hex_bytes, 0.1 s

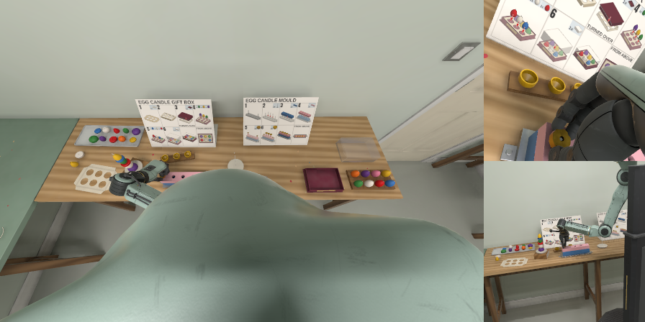R -429 811 312, -1 100 1, 32 0 95, 18, tips 18 36 148, 31 73 150, 8 73 149, -13 51 67. Base. Camera 1714, 0 90 44, 100 0 0

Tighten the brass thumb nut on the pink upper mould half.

8008008008058008EEF94800800800800800800800800800800800800800800800
